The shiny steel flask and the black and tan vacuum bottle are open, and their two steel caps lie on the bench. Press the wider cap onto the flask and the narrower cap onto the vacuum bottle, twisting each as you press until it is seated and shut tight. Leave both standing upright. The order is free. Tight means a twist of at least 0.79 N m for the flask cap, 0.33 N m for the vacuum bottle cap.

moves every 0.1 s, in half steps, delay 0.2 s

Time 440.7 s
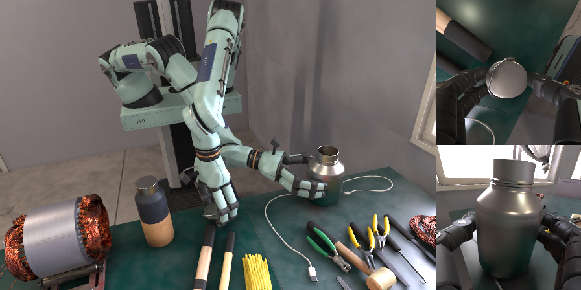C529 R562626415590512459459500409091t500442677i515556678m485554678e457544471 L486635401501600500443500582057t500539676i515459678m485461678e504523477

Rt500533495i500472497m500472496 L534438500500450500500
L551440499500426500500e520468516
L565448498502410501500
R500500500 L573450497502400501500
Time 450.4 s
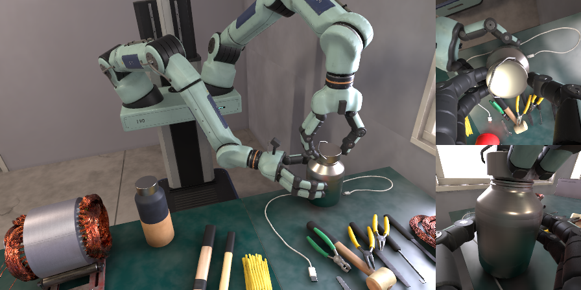C529 R562626415590512459458501409090t500443677i515555678m485554678e457545471 L564602413499600504600501496057t500540676i515460678m485461678e550514496

L497502501501500496500t500477494i500519496m500519495
L497498503t500492499i500507499m500507499
L497498503t500501500i500499500m500500501
L499500502501494498500m500499500e504502501
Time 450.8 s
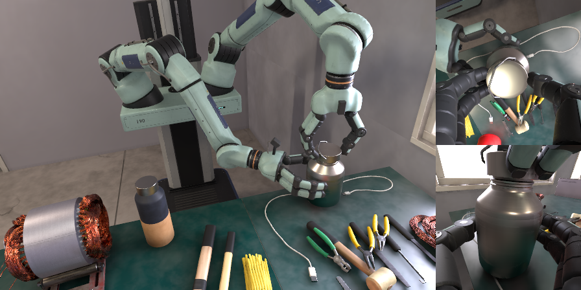C529 R562626415590512459458501409090t500442677i515555678m485554678e457544471 L564602413500600504600501496058t500541676i515460678m485461678e550514496

L499500502501464498500i500499500m500499500
L500500500501434496500t500499500i500499500m500499500
L498498499499418496500t500501500i500497500m500497500
L497498501499414496500t500506500i500493500m500493500
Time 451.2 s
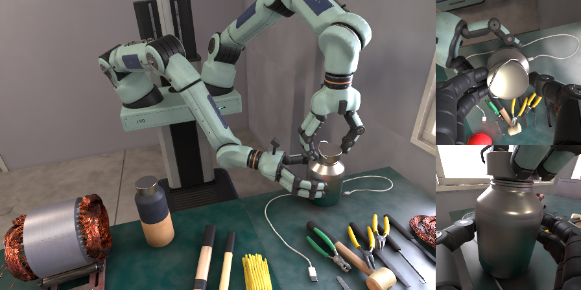C529 R562626415590512459459500409090t500443677i515555678m485554678e457545471 L564602413500600505598499520062t500543676i515458678m485459678e549514495

L499498502499414496500t500510500i500490500m500489500
L500498500499412496500t500513499i500489500m500486499
L500500500499412496500t500509500m500491500
L500500500499412496500t500504500m500496500
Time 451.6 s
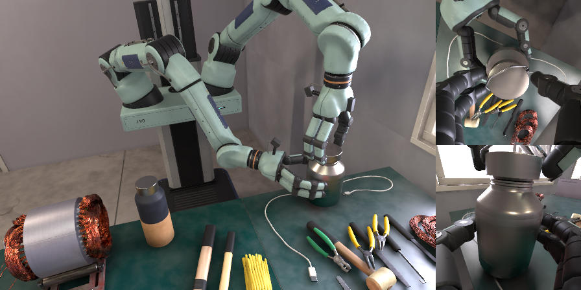C529 R562626415590512459459500409090t500443677i515555678m485554678e457545471 L564602413500600505566496575082t500553676i515449678m485448678e547512495

L500500500499410497500
L500500500499410497500m500501500
L500500500501412496500
L498500499501412496500
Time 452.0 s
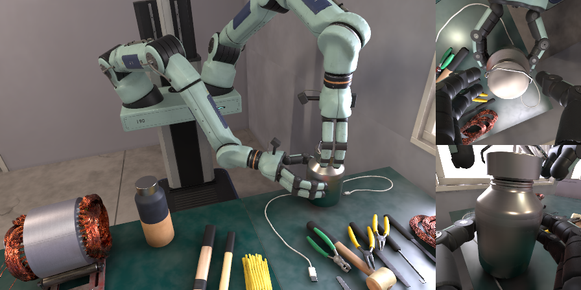C529 R562626415590512459459500409090t500443677i515555678m485554678e457545471 L564602413500600504506496600090t500557676i515445678m485444678e544511494

L498500499499410496500
L500498500499410496500
L500498500499412496500
L498498499499412496500
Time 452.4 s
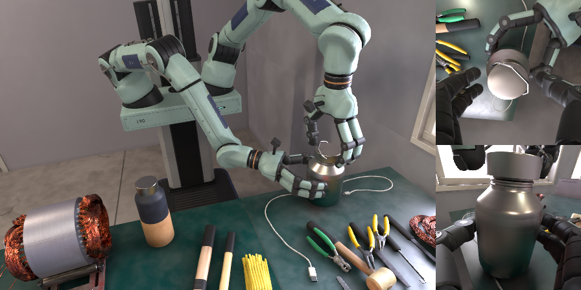C529 R562626415590512459459500409090t500443677i515555678m485554678e457545471 L564602413500600505450496587090t500557676i515445678m485444678e542511493

L499498502499418496500e492496499
L500498500499448497500
L502500501500480500500
L500500500
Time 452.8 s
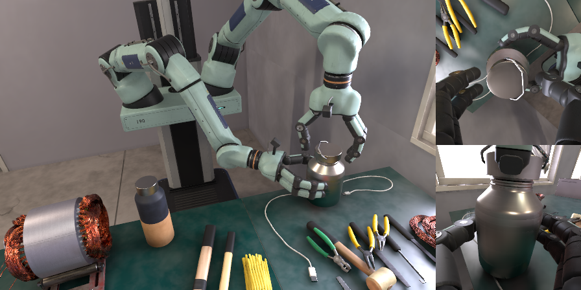C529 R562626415590512459459500409090t500443677i515555678m485554678e457545471 L564602413500600504409498541090t500557676i515445678m485444678e539510492

hold
hold
Lt500496500i500504500m500504500
L500502500t500495500i500505500m500505500
Lt500495500i500505500m500505500
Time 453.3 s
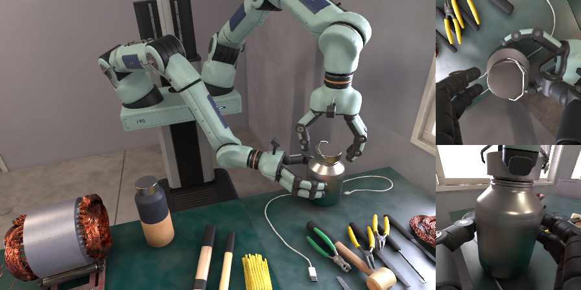C529 R562626415590512459459500409090t500443677i515555678m485554678e457545471 L564602413500600505408498539088t500556676i515446678m485445678e539510492

Lt500495500i500505500m500505500
Lt500495500i500505500m500505500
Lt500495500i500505500m500505500
Lt500495500i500505500m500505500
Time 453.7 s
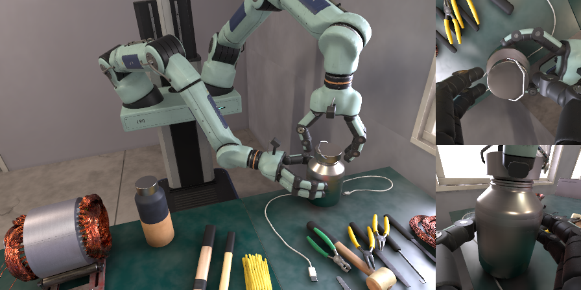C529 R562626415590512459459500409090t500443677i515555678m485554678e457545471 L564602413500600505408498539077t500550676i515451678m485450678e539510492

Lt500495500i500505500m500505500
Lt500495500i500505500m500505500
Lt500495500i500505500m500505500
Lt500500501i500505500m500505500
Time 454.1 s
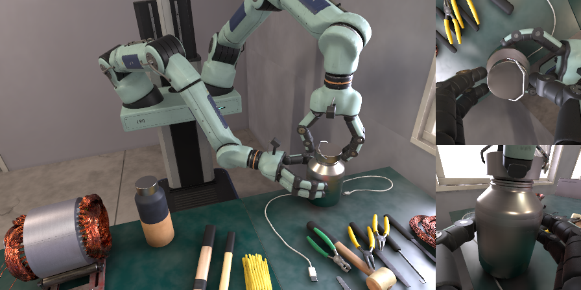C529 R562626415590512459459500409090t500443677i515555678m485554678e457545471 L564602413500600505408498539066t500544676i515457678m485456678e539510492

Lt500501500i500501500m500505500
Lt500494499i500504499m500503499
Lt500481496i500512498m500511498
Lt500470492i500520496m500519496
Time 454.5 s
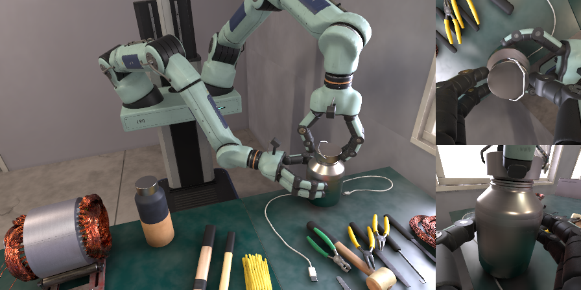C529 R562626415590512459459500409090t500443677i515555678m485554678e457545471 L564602413500600505408498539061t500544677i515460678m485460678e539510492

L500498500500506500500t500468490i500523494m500523494
L500500500500538500500t500468490i500525494m500525494
L500500500499572502500
L500500500501588504500
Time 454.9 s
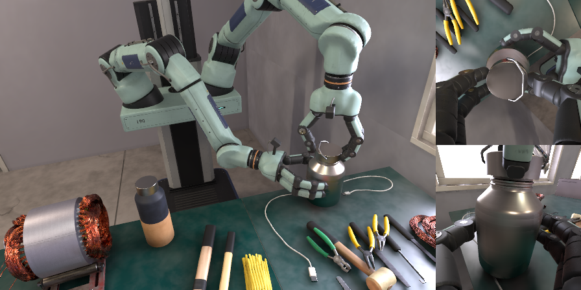C529 R562626415590512459458500409090t500443677i515555678m485554678e457545471 L564602413500600505413498549057t500540676i515461678m485461678e539510492

L500502500501590504500
L500502500501590504500
L500502500501590504500
L500502500502592505500
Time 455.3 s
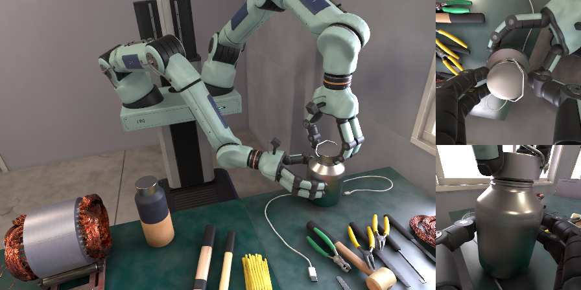C529 R562626415590512459458501409090t500443677i515555678m485554678e457545471 L564602413501600504454497588057t500540676i515461678m485461678e542510493

L500502500502592505500
L498502499501590504500
L498502499501588504500
L498502499502586505500
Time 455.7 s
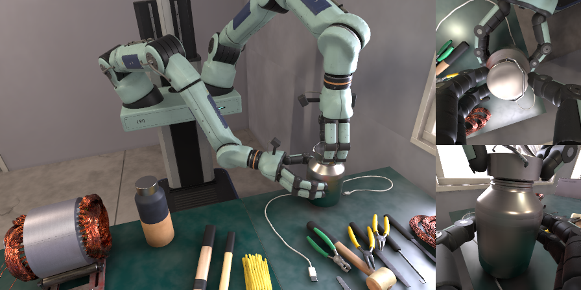C529 R562626414590512459458501409090t500443677i515555678m485554678e457545471 L564602413500600504519496598057t500540676i515461678m485461678e545511494

L498502499503566503500
L498502499502544501500
L500500500500532500500
L500500500502530501500
